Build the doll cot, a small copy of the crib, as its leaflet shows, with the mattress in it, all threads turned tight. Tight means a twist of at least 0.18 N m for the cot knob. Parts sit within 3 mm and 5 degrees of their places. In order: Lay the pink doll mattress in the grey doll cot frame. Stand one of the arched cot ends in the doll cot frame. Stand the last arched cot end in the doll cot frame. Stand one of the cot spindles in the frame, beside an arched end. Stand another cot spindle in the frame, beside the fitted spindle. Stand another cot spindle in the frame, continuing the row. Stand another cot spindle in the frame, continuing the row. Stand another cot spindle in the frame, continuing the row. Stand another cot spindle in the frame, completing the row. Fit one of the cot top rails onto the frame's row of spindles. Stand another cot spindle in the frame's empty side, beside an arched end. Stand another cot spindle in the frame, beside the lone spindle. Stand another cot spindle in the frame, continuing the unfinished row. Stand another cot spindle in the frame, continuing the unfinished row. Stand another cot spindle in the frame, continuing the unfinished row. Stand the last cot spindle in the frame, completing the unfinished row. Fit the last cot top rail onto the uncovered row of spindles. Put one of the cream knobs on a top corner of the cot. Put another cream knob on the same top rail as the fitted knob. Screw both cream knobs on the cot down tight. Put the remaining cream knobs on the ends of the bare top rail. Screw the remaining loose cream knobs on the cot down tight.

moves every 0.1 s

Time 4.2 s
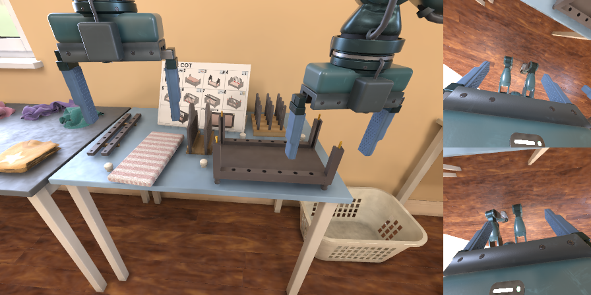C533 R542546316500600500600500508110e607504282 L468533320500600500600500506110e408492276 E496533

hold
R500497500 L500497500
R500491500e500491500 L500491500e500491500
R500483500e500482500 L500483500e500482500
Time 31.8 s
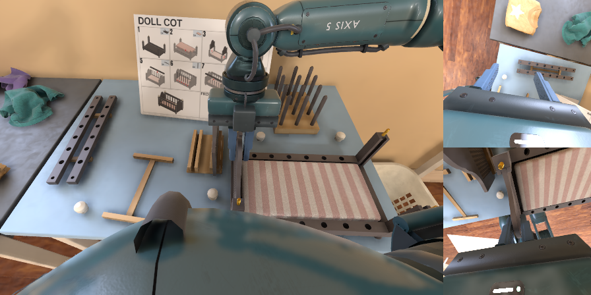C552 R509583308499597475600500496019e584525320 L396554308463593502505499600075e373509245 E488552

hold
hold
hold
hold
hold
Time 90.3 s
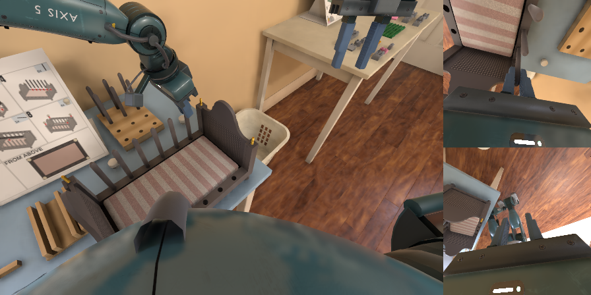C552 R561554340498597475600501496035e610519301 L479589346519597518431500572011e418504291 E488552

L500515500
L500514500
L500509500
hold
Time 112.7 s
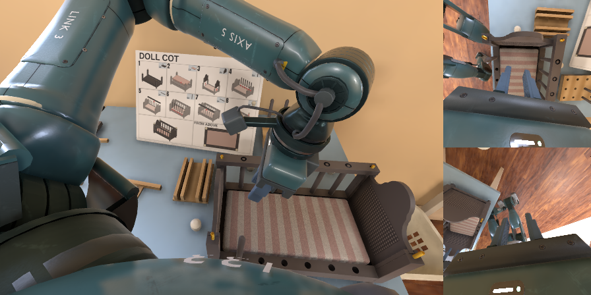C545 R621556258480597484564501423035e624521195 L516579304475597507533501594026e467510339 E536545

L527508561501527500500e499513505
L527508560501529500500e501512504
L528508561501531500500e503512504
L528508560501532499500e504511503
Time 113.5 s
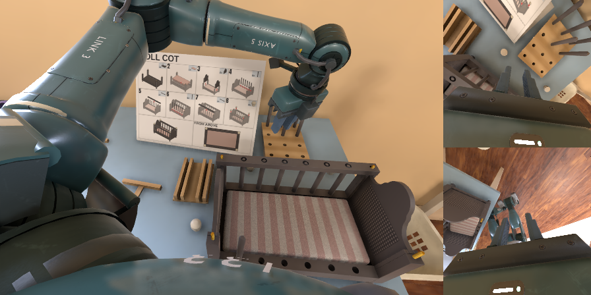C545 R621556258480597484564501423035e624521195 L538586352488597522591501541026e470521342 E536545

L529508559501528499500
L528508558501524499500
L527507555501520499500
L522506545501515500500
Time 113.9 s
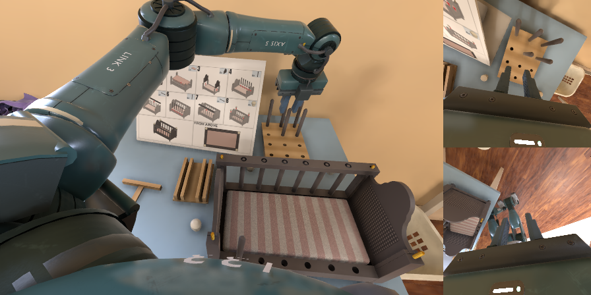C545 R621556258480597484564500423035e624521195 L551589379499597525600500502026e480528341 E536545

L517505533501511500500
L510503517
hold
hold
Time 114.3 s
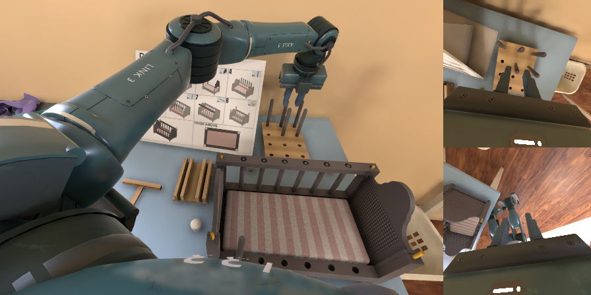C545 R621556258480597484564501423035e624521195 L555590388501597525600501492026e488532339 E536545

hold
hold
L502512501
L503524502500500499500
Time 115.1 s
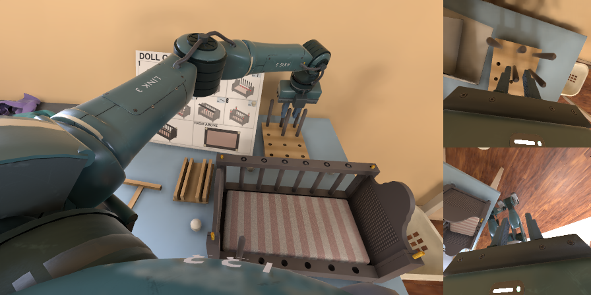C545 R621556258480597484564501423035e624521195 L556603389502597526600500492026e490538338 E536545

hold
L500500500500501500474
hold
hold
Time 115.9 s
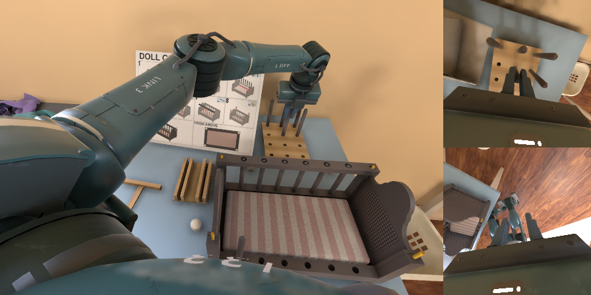C545 R621556258480597484564501423035e624521195 L556603389502597526600500491011e490538338 E536545

L501485500
L500471498500499499500
L497464491500498499500
L493466481500497500500
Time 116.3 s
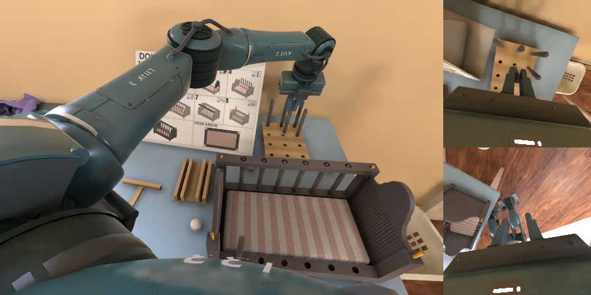C545 R621556258480597484564501423035e624521195 L556593387503597526600499493011e487533339 E536545

L488467467500493500500e475471506
L484470455500490500500
L481472448499488500500
L481472446499486501500
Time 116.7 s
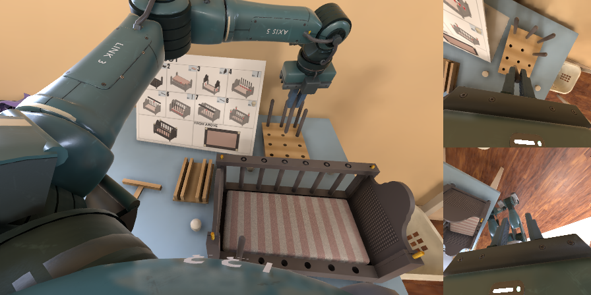C545 R621556258480597484564501423035e625521195 L550580370500596527600499505011e476521341 E536545

L481472446499484501500
L481472447499483500500
L481472447499482500500e491477494
L481472446499481501500e495476492
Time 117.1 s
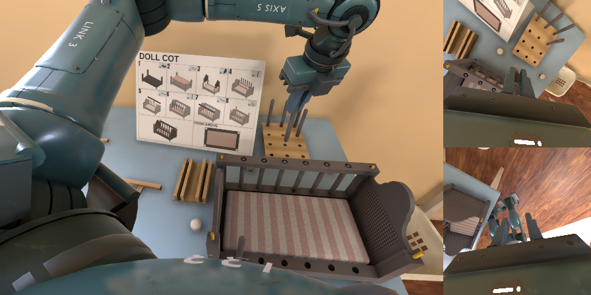C545 R621556258480597484564501423035e625521195 L541568348494596526596499529011e469512340 E536545

L481475445499481501500e497478491
L482481445499481500500e499481491
L482493445499481500500e502486493
L482506446499482501500e505491495
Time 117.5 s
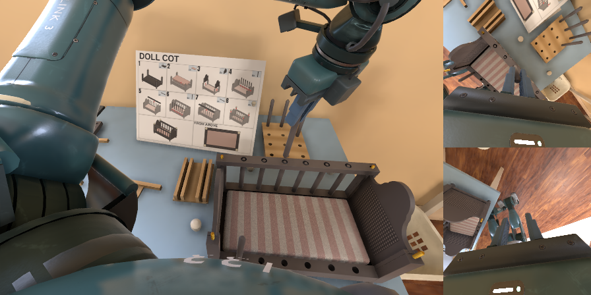C545 R621556258480597484564501423035e625521195 L533561325487597523584499554011e469504336 E536545

L482520447499483501500e509495496
L482529447499484500500e514499496
L483533448499485500500e518501496
L483533448498486500500e523502494
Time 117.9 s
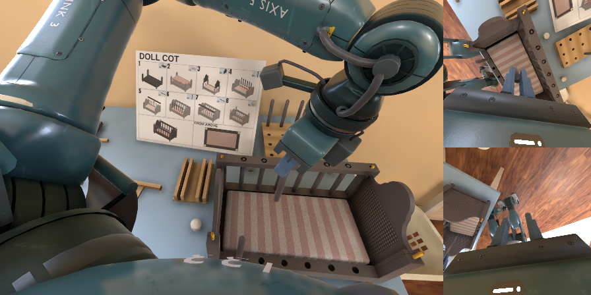C545 R621556258480597484564501423035e624521195 L526569306482596519572499570011e474502334 E536545

L484532450499488500500
L485531453499491500500
L490530467499494500500
L495526483
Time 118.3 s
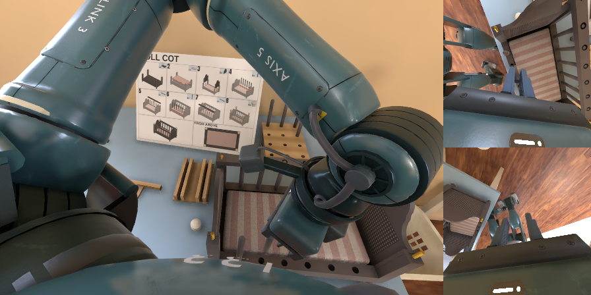C545 R621556258480597484564501423035e624521195 L519584285479596516559500581011e486504331 E536545

L498516494
hold
hold
hold
hold
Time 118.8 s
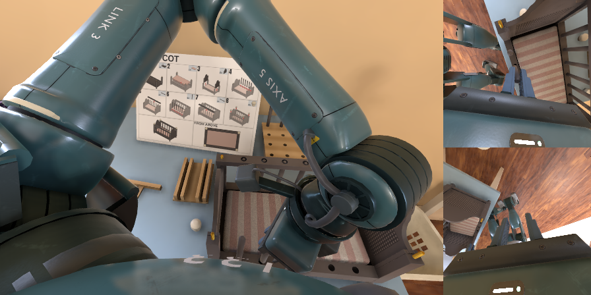C545 R621556258480597484564501423035e624521195 L518588283479597515559500581011e488506331 E536545

L501505501500500501500
L502511502
L501514502500500501500
L500514501
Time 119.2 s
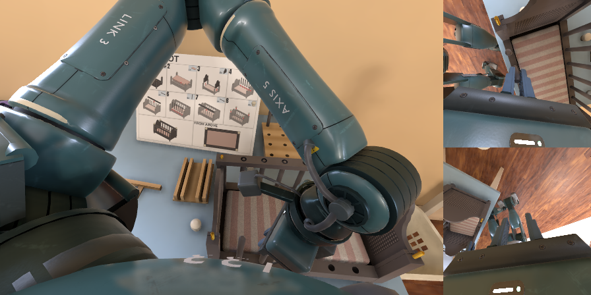C545 R621556258480597484564501423035e624521195 L518592284478596515559501581011e490508331 E536545

L500515500
L501515500
L501509500
hold
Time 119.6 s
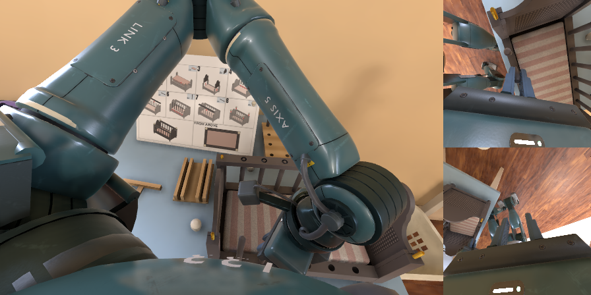C545 R621556258480597485564501423035e625521195 L519597284477596515559501581011e492511332 E536545

L500502500
hold
L500502500500500500515
hold
hold
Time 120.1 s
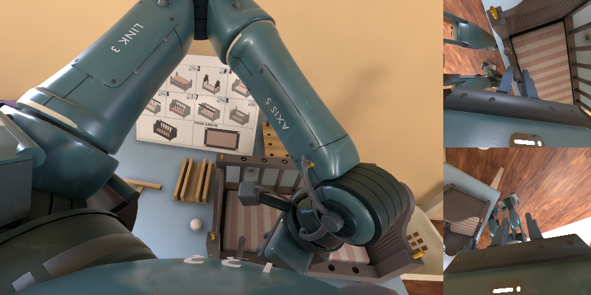C545 R621556258480597484564501423035e624521195 L519597284477596515559501581024e492512331 E536545

hold
hold
hold
L500484500
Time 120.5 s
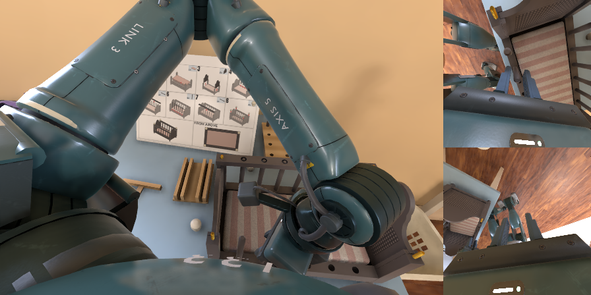C545 R621556258480597484564501423035e624521195 L519597284477596515559501581026e492512331 E536545

L500469500e487481498
L500464500e485478497
L500469500
L500481500
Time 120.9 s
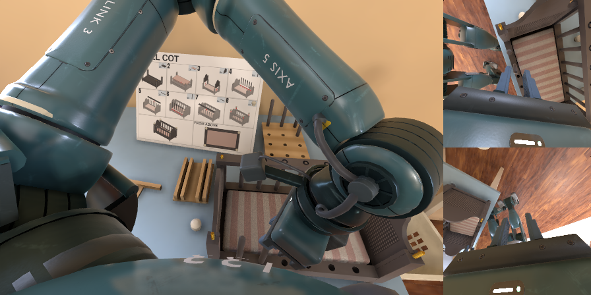C545 R621556258480597484564501423035e624521195 L519584284478596515559501581026e487504330 E536545

hold
hold
hold
L500500500 B500500497
B498501486
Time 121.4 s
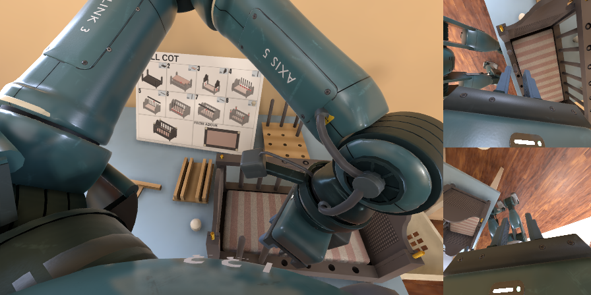C545 R621556258480597484564501423035e625521195 L519582284477596515559501581026e486503330 E536545

B496502471
B495503456
B494503445
B493504435
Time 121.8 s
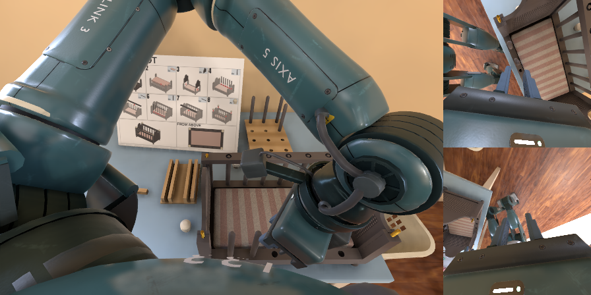C545 R621556258480597484564500423035e624521195 L519582284477596515559501581026e486503330 E536545

B492504429
B491504426
B492504427
B492504430
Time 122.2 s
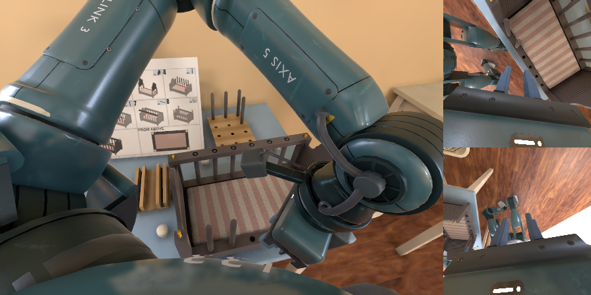C545 R621556258480597485564501423035e624521195 L519582284477596515559501581026e486503330 E536545

B493504439
B494503449
B496502463
B498501477
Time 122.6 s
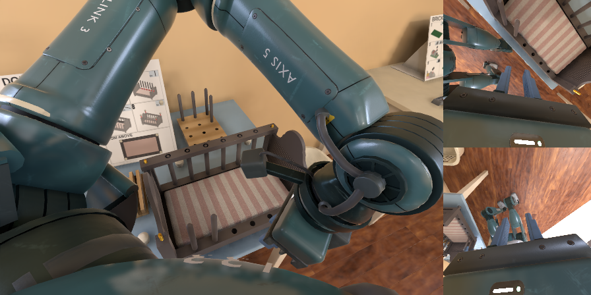C545 R621556258480597485564501423035e624521195 L519582284477596515559501581026e486503330 E536545

hold
hold
hold
hold
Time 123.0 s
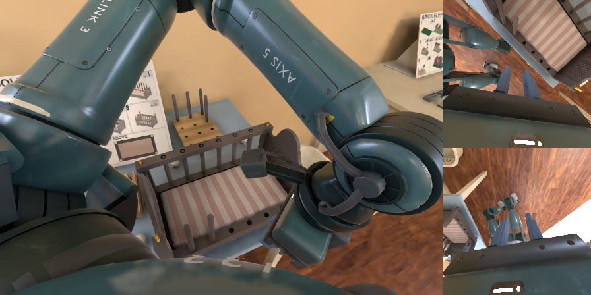C545 R621556258480597484564501423035e624521195 L519582284477596515559501581026e486503330 E536545

hold
L496500514
L492500530
L487501547
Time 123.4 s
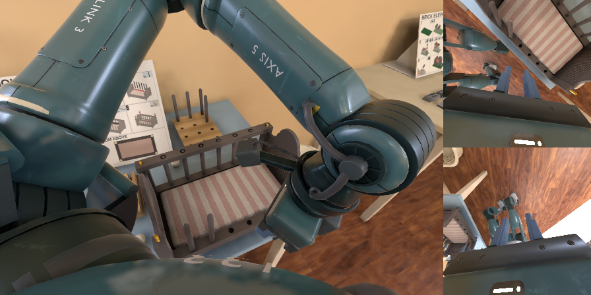C545 R621556258480597485564501423035e624521195 L517582290477596515559501581026e480504333 E536545

L485501556
L484501560
L483501562e448511510
L483501563e453510505
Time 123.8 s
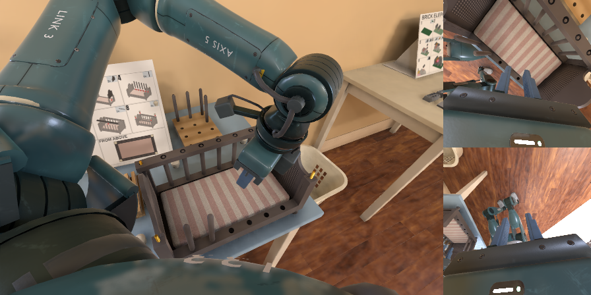C545 R621556258480597485564501423035e624521195 L511583314478596514559501581026e459509340 E536545

L483501563e459510502
L483500562
L484500562
L484501563
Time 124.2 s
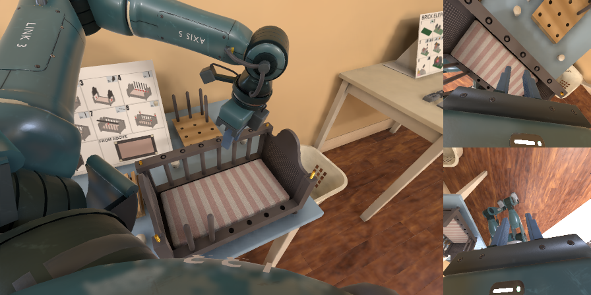C545 R621556258480597485564501423035e625521195 L504583340478596514559501581026e443514340 E536545

L484501562
L483501562
L483501562
L484500562501500499500e499504501
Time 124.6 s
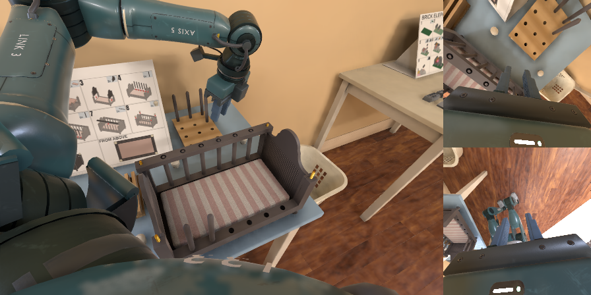C545 R621556258480597485564501423035e624521195 L497584366478596515559501581026e437519340 E536545

L484500562e504503502
L485500563e511504504
L485502561
L486503557
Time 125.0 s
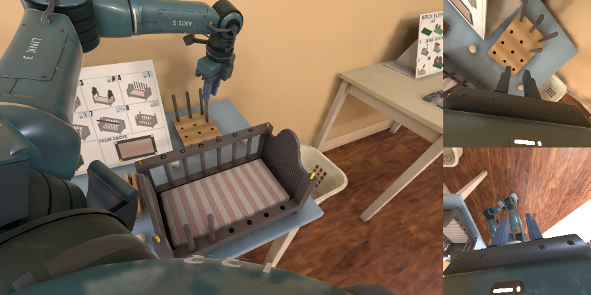C545 R621556258480597485564501423035e624521195 L490584392479597514559501581026e440521342 E536545

L488505551
L493512535
L497518520
L500514508
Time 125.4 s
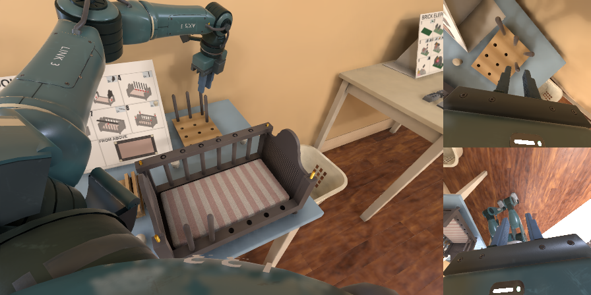C545 R621556258480597484564501423035e624521195 L486588407479597515559501581026e448526344 E536545

hold
hold
L501500501500500500500
hold
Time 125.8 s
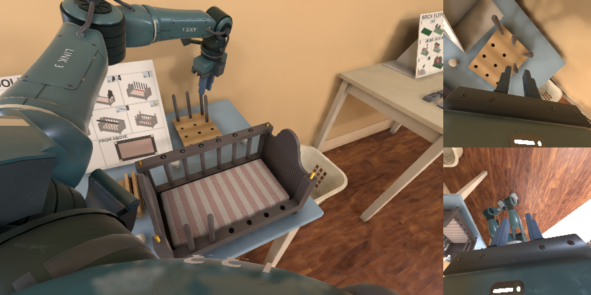C545 R621556258480597484564501423035e624521195 L486590409479597515559500581026e448526344 E536545

L500500500
hold
hold
L500512499
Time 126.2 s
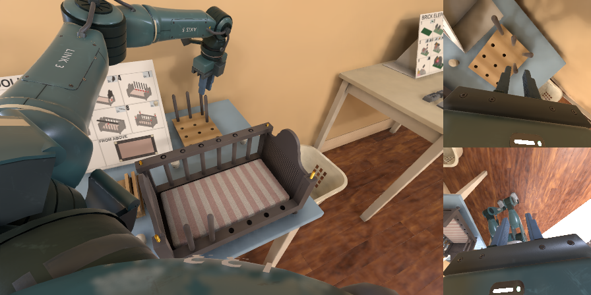C545 R621556258480597484564501423035e625521195 L486590409479597515559500581026e448526344 E536545

L499524499
L498530499500499500500
L499527500
L500516500
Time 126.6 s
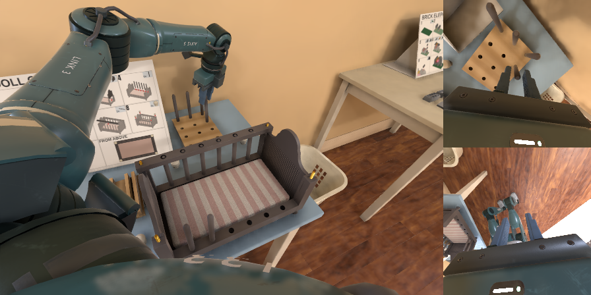C545 R621556258480597484564501423035e624521195 L486601408479597515558500581026e449531345 E536545

hold
hold
L500500500500500500474
hold
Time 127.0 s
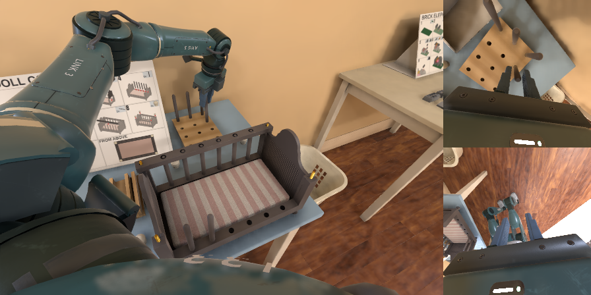C545 R621556258480597484564501423035e624521195 L486603408479597515558500581024e449532345 E536545

hold
hold
hold
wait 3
L500486500
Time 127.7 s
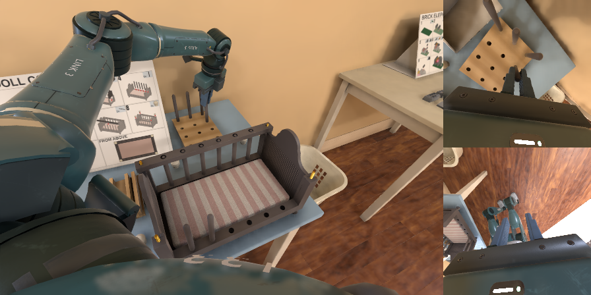C545 R621556258480597484564501423035e624521195 L486603408479597515558500581011e449532345 E536545

L501472498
L502464490500499500500
L504465479500497500500
L506468464500493500500e480478492
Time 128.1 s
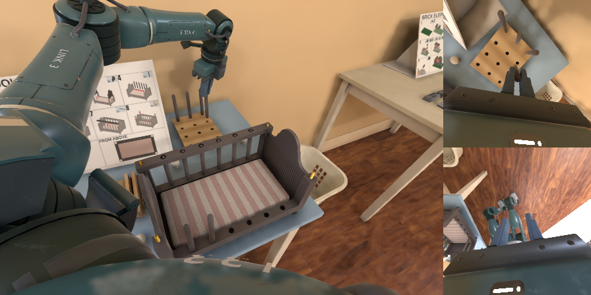C545 R621556258480597484564501423035e624521195 L487589404479597515557499582011e445525344 E536545

L508471452499490500500e480478491
L509472446499487500500
L509472444499486500500
L509471443499484500500
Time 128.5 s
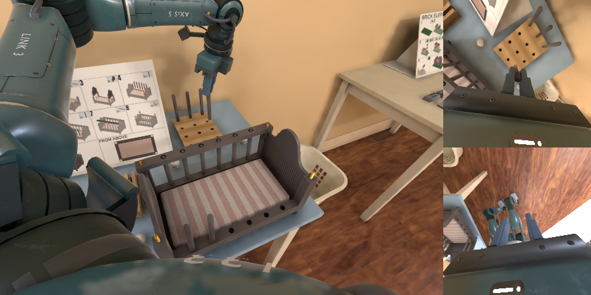C545 R621556258480597484564501423035e624521195 L490577382477597512542499591011e437518340 E536545

L510471443499483500500
L510472444499482500500
L510473444499482500500
L510475443499481500500e502483494
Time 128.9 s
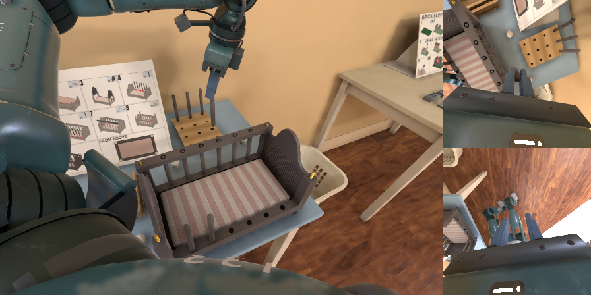C545 R621556258480597484564501423035e624521195 L494565359475597505518499598011e434512338 E536545

L511481442499481500500e505482494
L510494443499481500500
L510507444499482500500
L511520445499483500500
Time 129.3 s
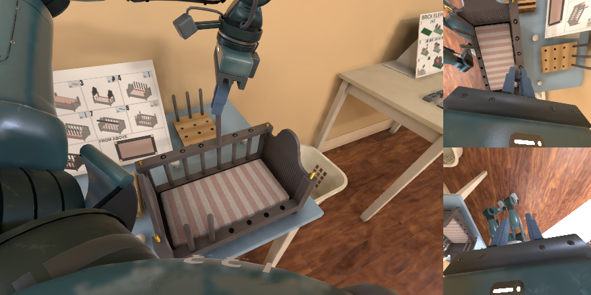C545 R621556258480597484564501423035e624521195 L498562335474597499491499600011e436507336 E536545

L511528445499484500500
L511532445499485500500e521497503
L511533445499486500500e526496503
L510532447499488499500e530497503
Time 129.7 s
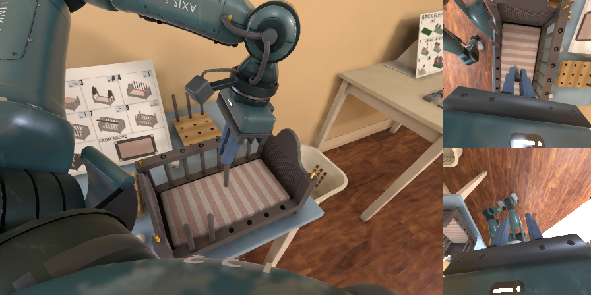C545 R621556258480597484564501423035e624521195 L502574312474596493470499596011e445505337 E536545

L509532451499490499500e533499504
L507530467499493499500e528504504
L504527482e520508504
L502516493
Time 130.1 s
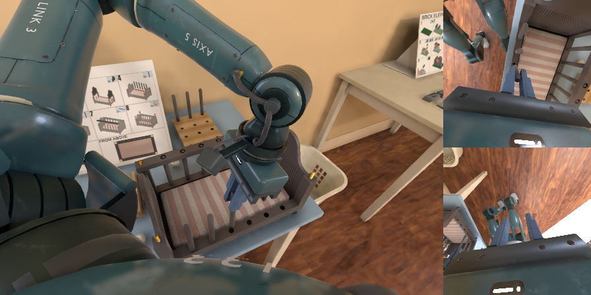C545 R621556258480597484564501423035e624521195 L504587298476597490461499592011e456506339 E536545

L501506497499500500500
L501501499
hold
hold
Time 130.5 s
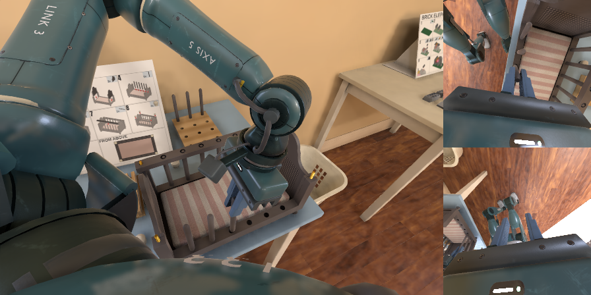C545 R621556258480597484564501423035e624521195 L504588297476596490461500592011e458507339 E536545

hold
L499504501
L498509502499500500500
L499513502
L500514501
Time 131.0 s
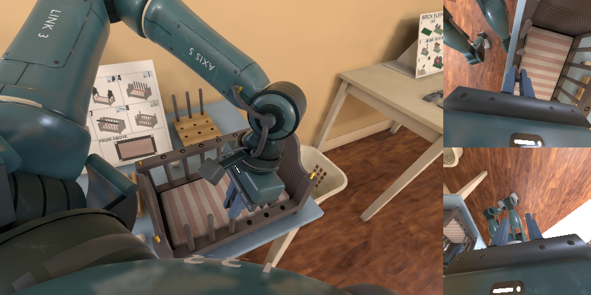C545 R621556258480597484564501423035e625521195 L504591298476596489461501592011e458509340 E536545

L500514500
L500513500
L500508500
hold
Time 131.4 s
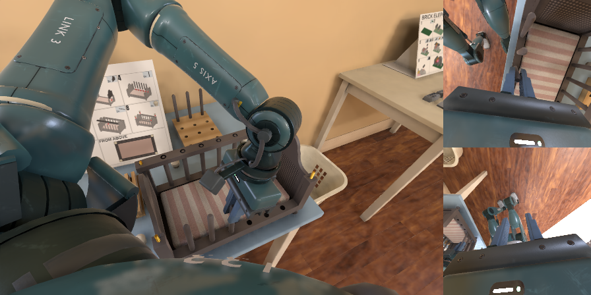C545 R621556258480597484564501423035e624521195 L504596298476596489461501592011e459512341 E536545

L500501500
hold
L500501500500500500515
hold
hold
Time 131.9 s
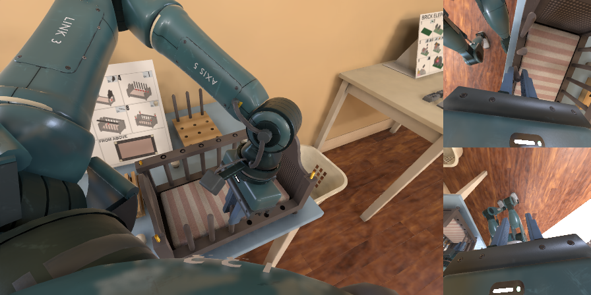C545 R621556258480597484564501423035e624521195 L504596298476596489461501592021e460512341 E536545

hold
hold
hold
hold
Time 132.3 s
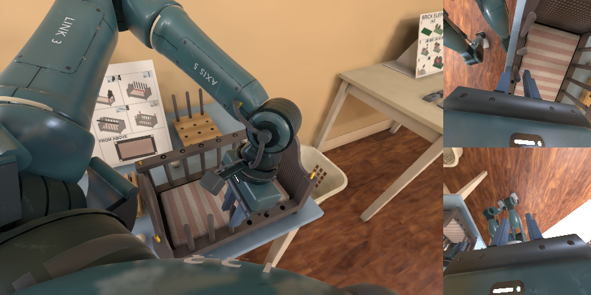C545 R621556258480597484564501423035e624521195 L504597298476596489461501592026e460512341 E536545

L500486500
L500471500
L499461503
L497460508e478483492
